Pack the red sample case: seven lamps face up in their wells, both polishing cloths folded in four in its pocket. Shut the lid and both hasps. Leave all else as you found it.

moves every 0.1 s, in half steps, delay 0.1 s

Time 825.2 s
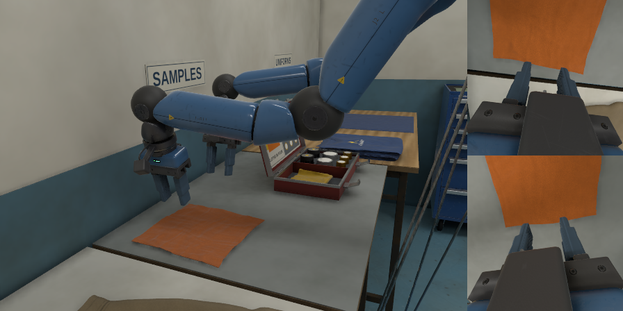C517 R488584487489597478411500546045e572510494 L465584444511597522588500453043e536531412

hold
R500508500e500508500 L500508500e500508500
R500522500e500522500 L500522500e500522500
R500536500e500534500 L500536500e500536500
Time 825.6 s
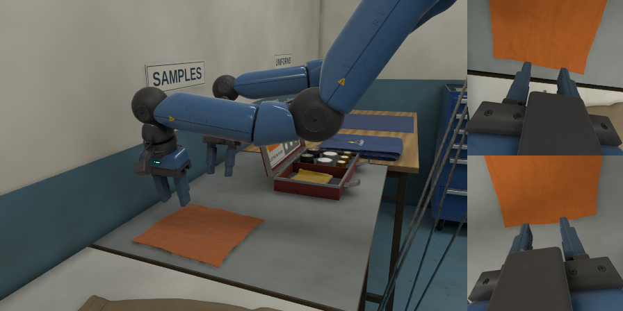C517 R488587487489597478411500546045e572512494 L465587444511597522588500453043e536533412

R500546500e497538500 L500546500e500542500
R500552500e496536501 L500550500e500542500
R500546500e498538501 L500546500e500540500
R500538500e500540500 L500538500e500540500
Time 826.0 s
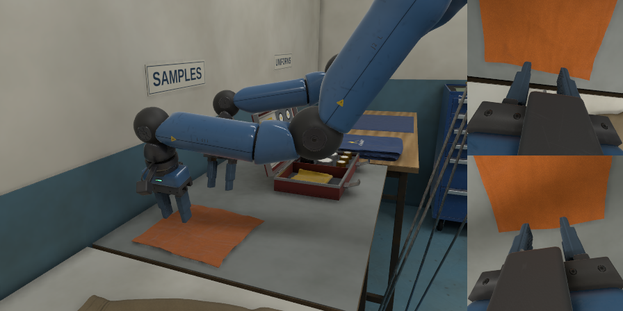C517 R488598487489597478411500546045e572520494 L465597444511597522588500453043e536542412

R502538499e500542500 L502538499e500540500
R502540499e500540500 L502540499e500540500
R500538500e500540500 L500538500e500540500
R500538500e500542500 L500538500e500540500
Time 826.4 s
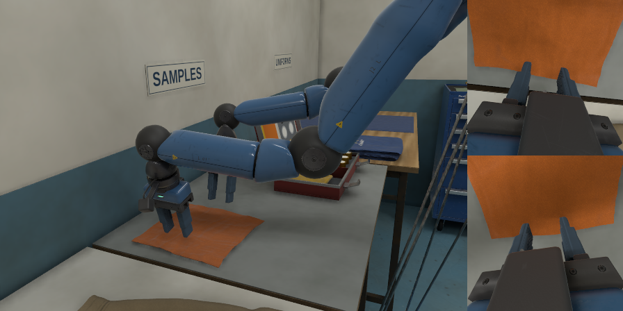C517 R488606487489597478411500546045e572529494 L465606444511597522588500453043e536551412

R500534500e503544500 L500534500e500540500
R501526502e506546501 L500526500e500540500
Re503528500
R502502499
